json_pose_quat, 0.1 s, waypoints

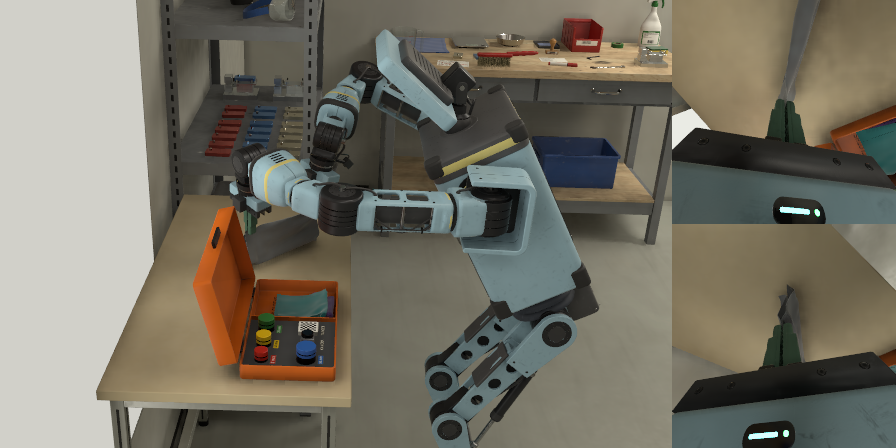R 484 -109 113, 22 -3 -97, -71 68 -18, 1. L 628 43 114, 4 -22 -97, -70 69 -18, 2. Base. Camera 379 2057 1052, 1 -91 -41, -100 -3 3
{"right": {"position": [0.484, -0.109, 0.113], "rotation": [0.097, -0.393, 0.913, -0.056], "gripper": 0.001}, "left": {"position": [0.628, 0.043, 0.114], "rotation": [0.025, 0.378, -0.919, 0.110], "gripper": 0.002}, "base": [0.000, 0.000, 0.000]}

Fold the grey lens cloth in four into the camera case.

{"right": {"position": [0.477, -0.102, 0.104], "rotation": [0.094, -0.392, 0.914, -0.049], "gripper": 0.000}, "left": {"position": [0.621, 0.050, 0.104], "rotation": [0.029, 0.381, -0.919, 0.102], "gripper": 0.000}}
